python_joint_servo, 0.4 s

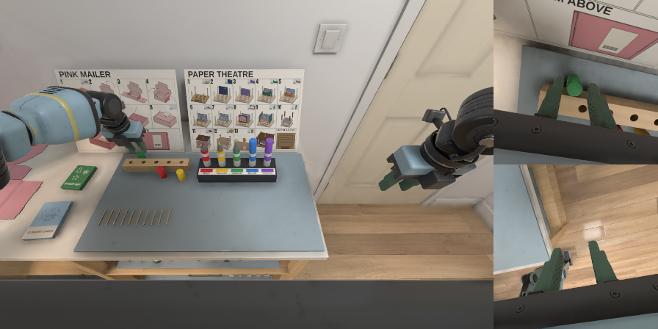R joints 95 73 -77 128 -99 88 -126, 397 -333 1016, 17 0 -99, 0 -100 0, 36. L joints 101 33 -113 46 104 -59 11, 650 389 871, 17 0 -99, 0 -100 0, 33. Torso joints 478. Base. Head 0 50. Camera 140 0 1395, 64 0 -77, 0 -100 0
right.servo_j([1.663, 1.281, -1.341, 2.230, -1.728, 1.538, -2.201])
right.gripper.move(0.036)
left.servo_j([1.765, 0.584, -1.964, 0.794, 1.809, -1.036, 0.184])
left.gripper.move(0.033)
torso.move(0.478)
base.move(0.000, 0.000, 0.000)
head.move(0.000, 0.875)

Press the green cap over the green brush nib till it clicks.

left.servo_j([1.722, 0.568, -1.950, 0.758, 1.805, -1.011, 0.168])
